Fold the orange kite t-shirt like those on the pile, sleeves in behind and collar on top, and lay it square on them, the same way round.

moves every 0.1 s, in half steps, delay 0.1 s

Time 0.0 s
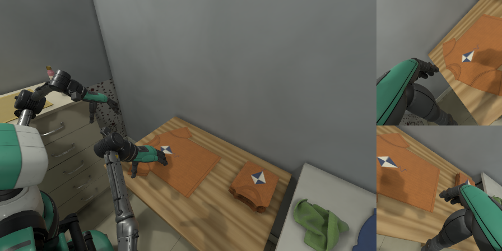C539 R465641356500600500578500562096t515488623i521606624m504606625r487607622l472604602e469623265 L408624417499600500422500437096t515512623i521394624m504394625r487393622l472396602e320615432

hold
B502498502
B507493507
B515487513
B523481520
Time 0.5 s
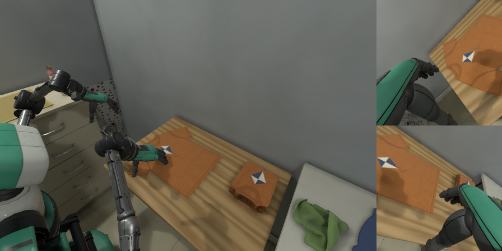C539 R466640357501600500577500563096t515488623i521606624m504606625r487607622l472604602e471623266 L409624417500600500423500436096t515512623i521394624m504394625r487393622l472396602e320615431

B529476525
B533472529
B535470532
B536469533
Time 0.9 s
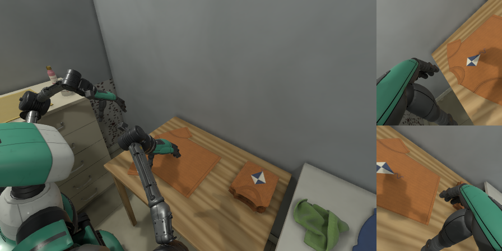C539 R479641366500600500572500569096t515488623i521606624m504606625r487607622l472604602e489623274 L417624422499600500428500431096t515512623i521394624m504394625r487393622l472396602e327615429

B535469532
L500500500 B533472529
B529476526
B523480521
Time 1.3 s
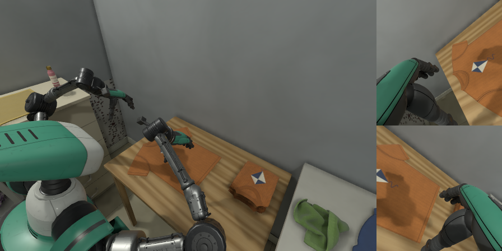C539 R493641378500600500566500575096t515488623i521606624m504606625r487607622l472604602e511623287 L426624427499600500435499424096t515512623i521394624m504394625r487393622l472396602e335615426

B516485515
B509492508
hold
R494496499
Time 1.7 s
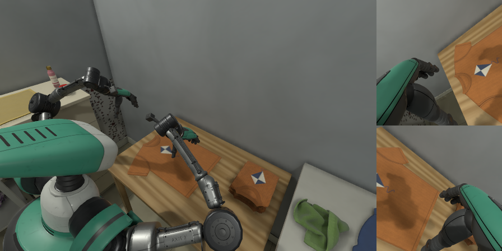C539 R498641383500600500563500578096t515488623i521606624m504606625r487607622l472604602e522623295 L430624430499600500438499422096t515512623i521394624m504394625r487393622l472396602e340615425

hold
hold
hold
hold
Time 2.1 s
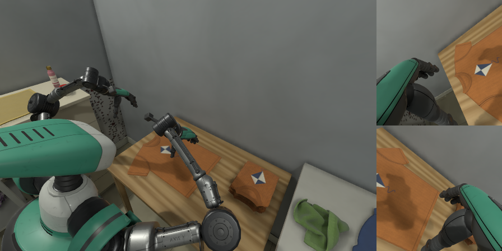C539 R497641383500600500563500578096t515488623i521606624m504606625r487607622l472604602e521623295 L429624430499600500437500422096t515512623i521394624m504394625r487393622l472396602e339615425

hold
hold
R501510498t500502501i500499500m500499500r500498500l500499501 L502512501t500498501i500501500m500501500r500502500l500501501
R506522497t500509503i500495502m500497501r500496500l500497502 L503528502t500491503i500505502m500503501r500505500l500503502
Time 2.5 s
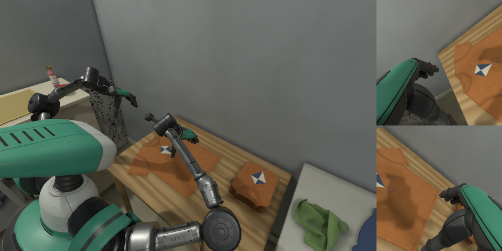C539 R497641383500600500563500578096t515488623i521605624m504606625r487606622l472604602e522623294 L429625430499600500437500422096t515512623i521395624m504394625r488394622l472396602e339616425

R508528498t500504501i500496501m500496500r500496500 L504538505t500496501i500504501m500504500
R509530496t500510502i500491502m500495500r500495500l500497502 L504540505t500490502i500509502m500505500r500505500l500503502
R509534496t500500499i500498500m500500499r500498500l500499500 L506546506t500500499i500502500m500500499r500502500l500501500
R511538497t500502500i500497500m500496500r500496500l500497502 L507550504t500498500i500503500m500504500r500504500l500503502
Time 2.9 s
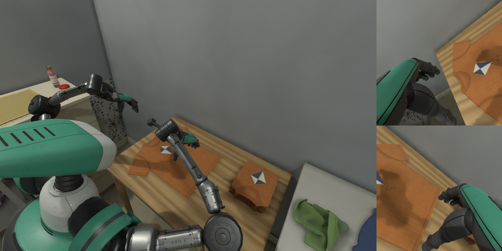C539 R499647382500600500563500578088t515496625i521598626m504601625r488601622l472601604e522626292 L430633431499600500437499422089t515504625i521402626m504399625r488399622l472399604e338618426

R512542495i500500499m500495500l500499501 L507556504m500504500l500501501
R512546495t500501500i500497499r500495500 L508558507t500499500i500503499m500505500r500505500
R513548493m500496500l500498501 L508562507m500504500r500503500l500502501
R512548495t500502499i500496500m500495500r500495500l500495502 L508564507t500498499i500504500m500505500r500504500l500505502e488518500
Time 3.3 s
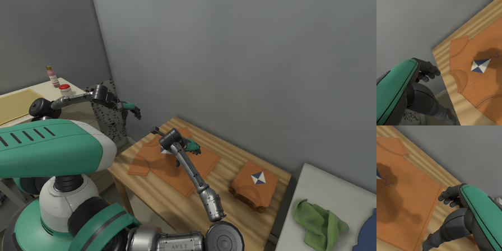C539 R502658381500600500563500578083t515497625i521595625m504596625r488596622l472598606e523632288 L432647432499600500437499422083t515503625i521405625m504403625r488404622l472402606e336624427

R515550494t500500501i500496501m500498500r500497500e501516478 L508566507t499500500m500502500e488514500
R515552494t500512502i500490501m500495500r500496500l500496501e499514477 L510566508t500488502i500510501m500505500r500504500l500504501
R515550494t500502499i500497500 L508566507t500497500i500503500r500503500
R513552493t500504498i500498499m500495500r500496500l500499500 L508568507499500497500t500497499i500503500m500505500r500505500l500501500
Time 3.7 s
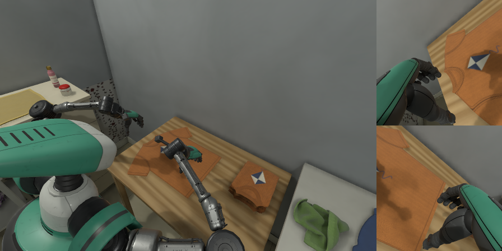C539 R505669380500600500563500578069t515504626i521587626m504591625r488591622l473589609e523635284 L434661434499600500437499422070t515496626i521413626m504409625r488408621l473411609e335628427

R515550494t500501498m500497500r500497500l500501500 L510566508t500502499i500499500m500501500
R514550496t500502500i500495500m500496500r500495500l499500500 L510566508t500494501i500506500m500504500r500505500l499500500
R512548495502500501500t500501500i500497500m500498500r500498500l499502499 L508564507t500501499i500501499m500502500r500502500l499498499
R512546495t500504500i500496500m500495500r500495500l499498500 L506560506t500497499i500503499m500505500r500504500l499500499
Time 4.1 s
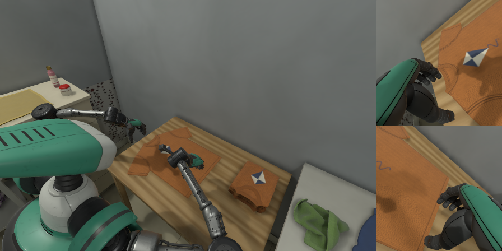C539 R507678379500600500563500578067t515505625i521586625m504587625r488587622l473587610e523639281 L435674435500600500437500422066t515495626i521415626m504412625r488413621l473414610e335632428

R512542495t500503500l500500499 L507556504t500495499i500502500m500505500l499500499
R512540495t500504500i500496500m500495500r500495500l499501499 L507552504t500496500i500506500m500504500r500505500l499501499
R511536497t500504500l499503498 L506548506t500499500i500502500r500502500l499495498
R509534496i500495500m500495500r500496500l499500498 L506544506t500496500i500504500m500505500r500505500l499499498
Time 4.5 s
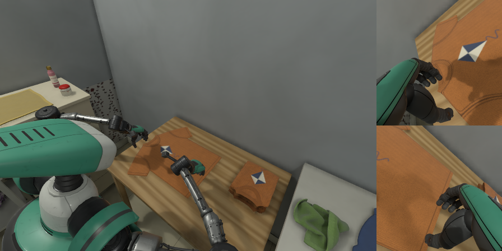C539 R510689378500600500563500578057t515509625i521581625m504582625r488582622l473583611e523643277 L437687436500600500437500422058t515491625i521419625m504417625r488418622l473419611e336636429

R506528497t500504500i500497500l499505499 L504536505l499501498e505504503
R506524497t500504500l500507498e499500493 L503530504t500496500r500503500l500501499
R504514497t500504500 L501516503t500499500m500501500l500501499
Rt500506499i500496500m500498499l500502499 L500506500t500492499i500505499m500502499
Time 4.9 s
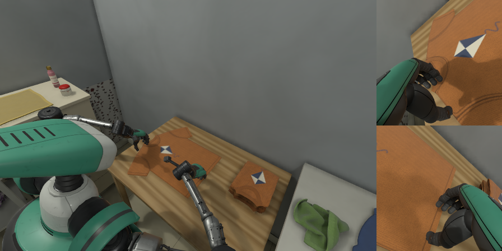C539 R512694377500600500563500578050t515513625i521578625m504578625r488579622l472589609e523644277 L438693437500600500437500422051t515488625i521421625m504421625r488421622l473418610e337637429

Rt500501500i500499500m499500500l500499500 Lt500498500i500501500m500501500l500500499
Ri500501500m500501500l500491500 Lt500496500i500502500m500501500l499500500
Rt500499500i500502500 Lt500501500i500498500m500499500l500500501
R500502500l500494499 L501502498i500498500l500500501
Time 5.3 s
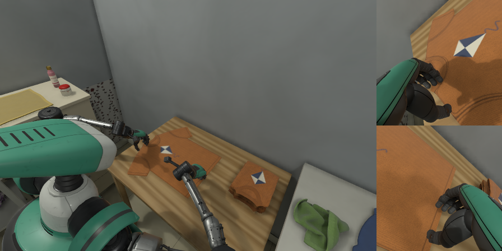C539 R512694377500600500563500578048t515515625i521578625m504578625r488579622l473581610e522643276 L438694437500600500437500422046t515484624i521424625m504422625r488421622l472419609e337637429

R500506500l499500499 L501506498
R500512500 L502512497l500500499
R498514499 L502514497
R499514497500502500500 L502514497
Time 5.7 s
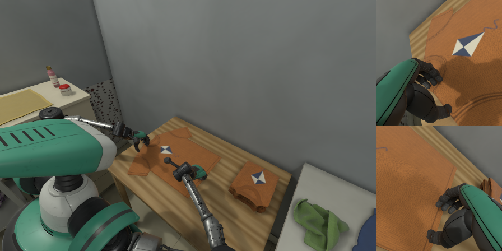C539 R512696377500600500563500578048t515516624i521578625m504579625r488579622l472581609e522644276 L438696437500600500437500422048t515484624i521422625m504421625r488421622l472419609e338638430

R499514497 L502514497
R499514497 L502514497
R499514497 L502514497
R499512497 L502512497
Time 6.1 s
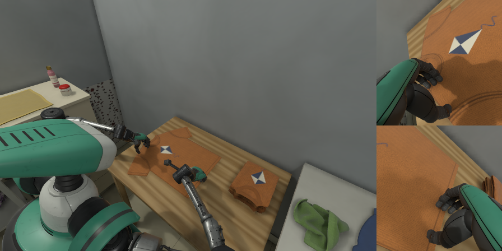C539 R511699377500600500563500577048t515516624i521578625m504579625r488579622l472581609e522645276 L439699436500600500437500422048t515484624i521422625m504421625r488421622l472419609e338639430

R498510499 L500508496
L499504497
R500500500
L500500500
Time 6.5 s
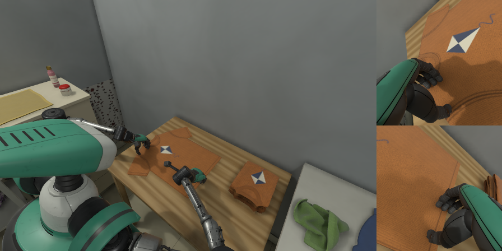C539 R511700377500600500563500577048t515516624i521578625m504579625r488579622l472581609e522645276 L439701435500600500437500422048t515484624i521422625m504421625r488421622l472419609e339640430

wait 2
R500500500 L500500500
R500502500
L500502500
R500502500
hold
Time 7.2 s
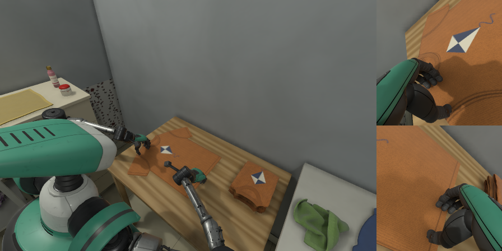C539 R511701377500600500563500577048t515516624i521578625m504579625r488579622l472581609e522645276 L439701436500600500437500422048t515484624i521422625m504421625r488421622l472419609e339640430

L500500500
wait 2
L500500500
R498502499t500502500i500498500m500498500r500498500l500498500 L500502500t500498500i500502500m500502500r500502500l500502500
Rt500507500i500497500r500494500l500494500 Lt500493499i500503500m500501500r500505500l500506500
Rt501514498i500493499m500497499 Lt501485498i500507500m500503500
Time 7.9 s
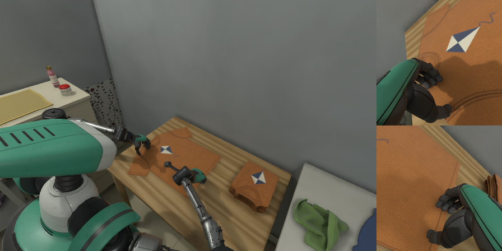C539 R511701377500600500563500577046t515516624i521577625m504578625r488578622l472580609e522646276 L439701436500600500437500422046t515484624i521423625m504422625r488422622l472420609e339640430

Rt501517497i500491499m500495499r500495500l500496500 Lt501481497i500509499m500505500r500504500l500504500
Rr500496500l500496500 Li500509499m500505500r500504500l500503500
Rt500504500m500496500r500495500l500495500 Lt500494499m500505499r500505500l500505500
Rt500499501 Lt500500501m500504500r500505500l500505500
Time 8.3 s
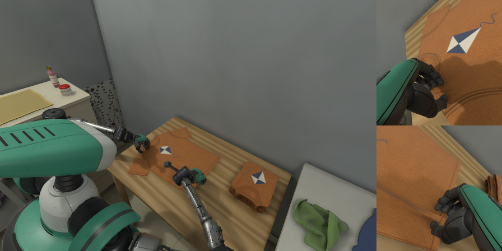C539 R511701377500600500563500577023t516533622i521569624m504572624r488571622l472572609e522646276 L439701436500600500437500422020t516465621i521433624m504428625r488429622l472427609e339640430

Rt499495502i500501501r500499500l500499500 Lt499505501i500499500m500502500r500502500l500502500
Rt499492502i500503501m500501501r500503500l500503500 Lt499510502i500496501m500499501r500498500l500497500
Rt499490502i500504501r500505500l500505500 Lt499512502i500494501m500497501r500495500l500495500
Rt500491501i500504501 Lt500510502
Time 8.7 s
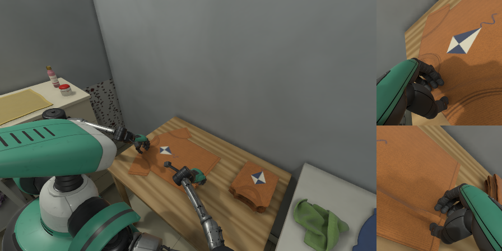C539 R511701377500600500563500577030t515526624i521570625m504572625r488572622l472573609e522646276 L439701436500600500437500422030t515474624i521430625m504428625r488429622l472427609e339640430

Rt500493500i500504500m500501500 Lt500506501i500497501
Rt500494500i500503500 Lt500504500i500498500m499498500
Li500498500
Rt500501500i500499500m500499500r500498500l501499500 Lt500501500i501500500m499500500r500501500l500501500
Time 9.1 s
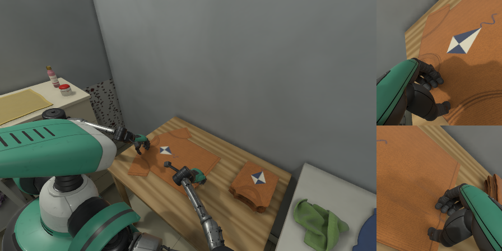C539 R511701377500600500563500577039t515519624i521573625m504573625r488574622l472575609e522646276 L439701436500600500437500422037t515479624i521428625m504427625r488427622l472425609e339640430

Rt500508499i500497500r500495500l501495500 Lt500496500i500502500m500501500r500505500l500506500
Rt501517497i500493499m500496499 Lt501488498i500506499m500503499r500506500
Rt502524494i500489498m500494499r500496500l500496500 Lt502481496i499509498m501505499
Rt502520495i500489498m500494499r500497500l500497500 Lt502480495i500510498m501506499
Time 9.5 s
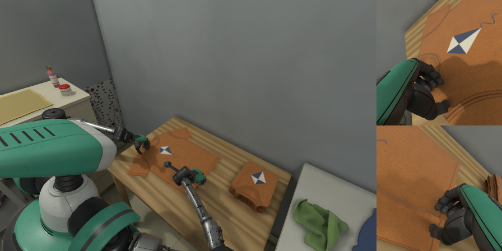C539 R511701377500600500563500577018t516534622i521566624m504570624r488569622l473571609e522646276 L439701436500600500437500422023t516469623i521433624m504429624r488432622l472430609e339640430

Rt501510497m500495499r500496500l500496500 Lr500502500l501502500
Rt500499501i500498500m500497500r500495500l500495500 Lt500495499i500504500m500504500r500504500l501504500
Rt499494503i500501501r500495500l500495500 Lt499502501r500505500l500505500
Rt499493503m500499501 Lt499505502i500500501
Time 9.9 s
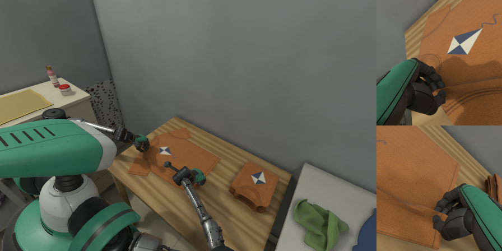C539 R511701377500600500563500577006t517542620i521561624m504565624r488564622l473566609e522646276 L439701436500600500437500422005t517457620i521439623m504434624r488435622l473433609e339640430

Rt499493503i500502501m500500501r500499500l500499500 Lt499506503r500503500l500503500
Rt499490503i500503501r500503500l500503500 Lt499504502m500501501r500503500l500502500
Ri500503501 Ll500502500
Rt499496501i500501501m500498501r500501500l500501500 Lt500498500i500501500m500502500r500502500l500502500
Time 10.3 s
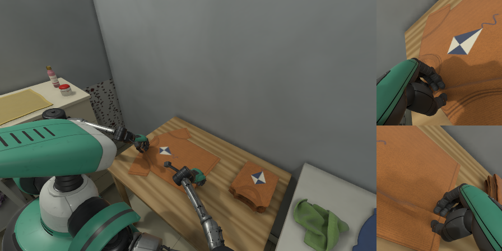C539 R511701377500600500563500577017t515532624i521563625m504565625r488564622l473566609e522646276 L439701436500600500437500422011t516463622i521439624m504435625r488440622l472437609e339640430

Rt500502500m499500500r500496500l500496500 Lt501494498i500503499m500504499
Rt501509498i500496499m500499499 Lr500501500l500502500
Rt501513496i500494498m500497499r500496500l500496500 Lt500498500i500502500r500501500
Rt501512496i500494498 Lt500499500
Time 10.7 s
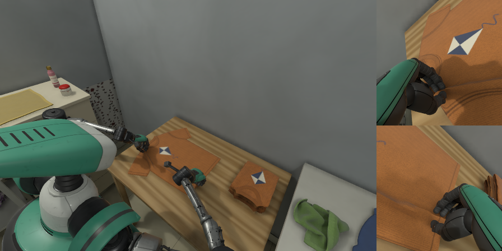C539 R511701377500600500563500577011t516537623i521561625m504564624r488561622l472563609e522646276 L439701436500600500437500422003t516459621i521442623m504439624r488441622l472439609e339640430

Rt501513495i500493498m500496499 Lt500493498i500504499m500503499r500501500
Rt501513495i500493498m500496499r500499500l500499500 Lt501489496i500507498m500504499r500502500l500501500
Rt502517492i499489496m500495498r500499500 Lt501488495i499508498m500505499
Rt502520490i499487495m500494498r500498500l500498500 Lt501485493i499510496m500505498l500502500
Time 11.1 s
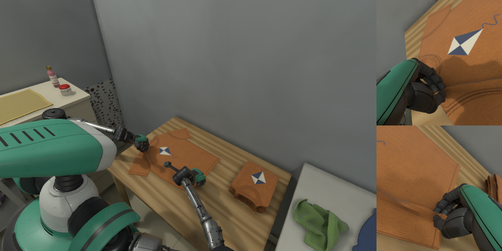C539 R511701377500600500563500577000t516546620i521559624m504559623r488559622l472561609e522646276 L439701436500600500437500422000t516457621i521443624m504441624r488443622l472441609e339640430

Rt503520489i499485494 Lt502481491i499512495m500506498r500502500
Rt503521489m500495498r500498500l500498500 Lt503478489i500514494m500507497l500502500
Rt503522488i499483493m500494498r500498500 Lt503476488i500516494
Rl500499500 Lt503475487m500508497r500501500
Rt503522488i499482493m501494498l500499500 Li498517493r500501500l501501500
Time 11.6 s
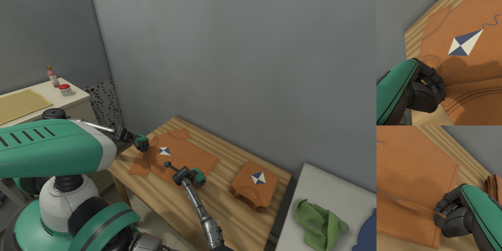C539 R511701377500600500563500577000t516547620i520559624m504557623r488556622l472558609e522646276 L439701436500600500437500422000t517456621i522442625m504442624r488445622l472443609e339640430

Rt504523488r500499500l500498500 Lt502474486i497518493m501509497r500502500l501502500
Ri500481493
Rt504523487r500499500 Li500519492
Rm500493497r500499500 Lm500509497r500501500l500501500
Rt504524486i500480492r500499500l500499500 Lt503473485m500509496
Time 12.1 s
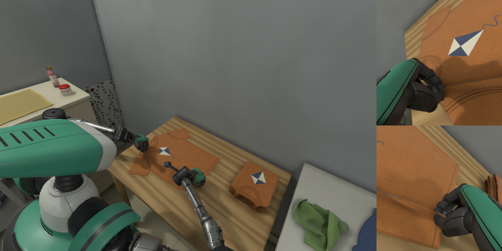C539 R511701377500600500563500577000t516547621i520559625m504557624r488555622l472557609e522646276 L439701436500600500437500422000t516456622i520443625m505443624r488447622l473445609e339640430

Rr500499500 Lt501473485r500501500l500501500
Lt501472485i494518492
hold
Rr500499500 Lr500501500l500501500
Li495519492m500509496
hold
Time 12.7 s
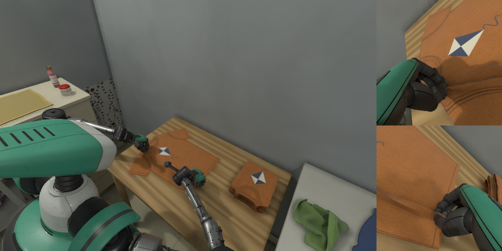C539 R511701377500600500563500577000t515547621i519559625m504557624r488554622l472556609e522646276 L439701436500600500437500422000t519456622i525443625m504443625r488448622l473446609e339640430

R503498499 L497496501m501510496
R504492497 L497490501t502477487r500501500l500501500
R504484497 L499484502
R500478500 L499480502i491516493m500509496
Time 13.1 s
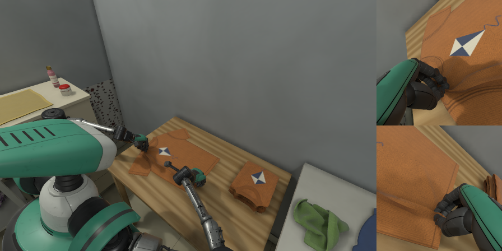C539 R512700376500600500563500577000t515547621i519559625m504557624r488553622l472556609e522645276 L438700436500600500437500422000t517449620i529446625m504446624r488449622l473447609e338640430

R501474503 L501474503
R503472504 L503470504t503478487i493518492
R506468506 L505468507i498521491m502510495r500501500l500501500
R507466508 L507466508i499522490
